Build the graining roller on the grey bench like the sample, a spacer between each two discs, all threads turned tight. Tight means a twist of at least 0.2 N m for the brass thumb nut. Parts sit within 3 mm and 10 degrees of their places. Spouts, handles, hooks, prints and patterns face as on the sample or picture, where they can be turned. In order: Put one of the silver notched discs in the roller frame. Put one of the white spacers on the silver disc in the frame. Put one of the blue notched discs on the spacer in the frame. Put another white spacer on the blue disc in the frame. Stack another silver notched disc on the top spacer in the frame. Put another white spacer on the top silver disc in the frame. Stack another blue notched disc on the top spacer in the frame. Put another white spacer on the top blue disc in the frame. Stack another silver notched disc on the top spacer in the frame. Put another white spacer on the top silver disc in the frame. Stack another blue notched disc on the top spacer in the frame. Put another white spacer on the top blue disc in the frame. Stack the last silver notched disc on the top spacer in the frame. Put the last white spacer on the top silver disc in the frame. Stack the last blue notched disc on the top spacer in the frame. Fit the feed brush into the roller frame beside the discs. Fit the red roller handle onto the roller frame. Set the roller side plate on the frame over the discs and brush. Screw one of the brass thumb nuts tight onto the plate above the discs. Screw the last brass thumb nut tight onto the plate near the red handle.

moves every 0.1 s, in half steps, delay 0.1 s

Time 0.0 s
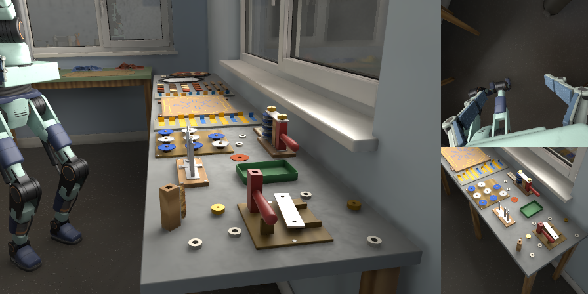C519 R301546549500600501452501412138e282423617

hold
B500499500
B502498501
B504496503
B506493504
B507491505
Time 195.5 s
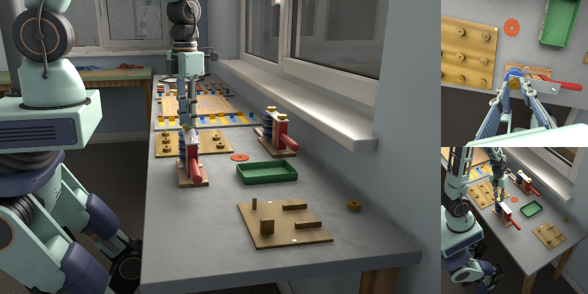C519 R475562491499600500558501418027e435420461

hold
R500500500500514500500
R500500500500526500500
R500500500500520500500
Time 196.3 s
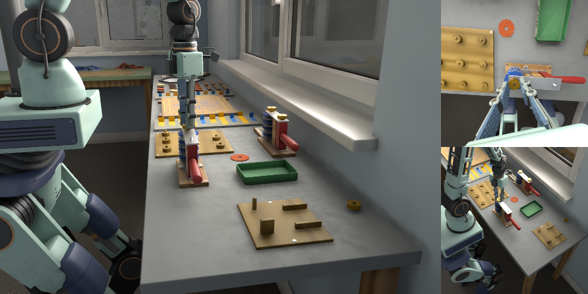C519 R475562491499600500547501412027e435420462

R500500500500520500500
hold
hold
R500500500498544500500
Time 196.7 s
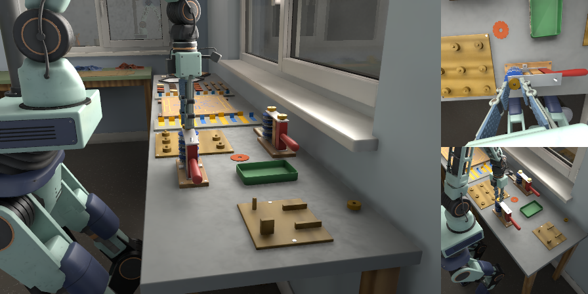C519 R475562491499600500536501407027e435420462

R500500500498588500500
R500500500498602500500
R500500500498604502500
R500500500498604502500
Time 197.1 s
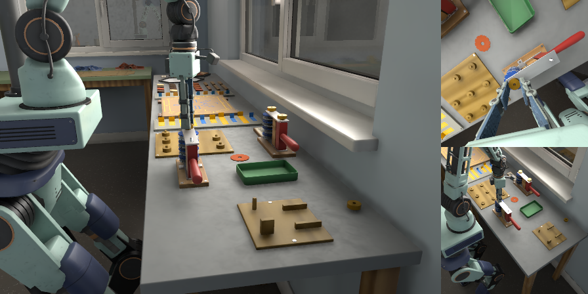C519 R475562491499600500486500401027e434420464

R500500500498606502500
R500500500498604502500
R500500500498606502500
R500500500498604502500
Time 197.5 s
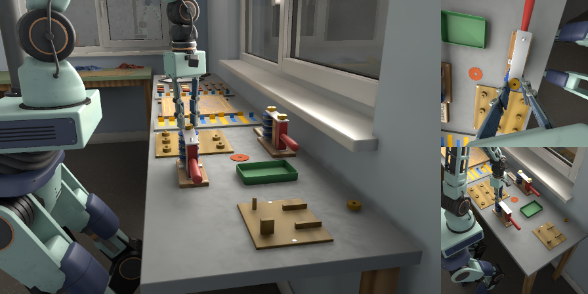C519 R475562491500600500414500449027e432420467

R500500498498604502500
R500500498500604504500
R500500498500604504500
R500500498500604504500
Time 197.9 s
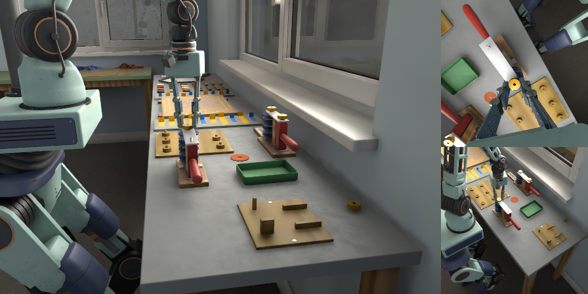C519 R475562491500600500403500525027e430420470

R500500498500596504500
R498500498500560504500
R498500498500524502500
hold
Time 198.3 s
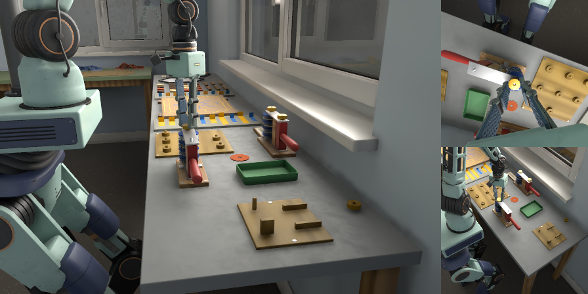C519 R475563491500600499430500572027e428420473

hold
R498500498502498502511
hold
R500500500
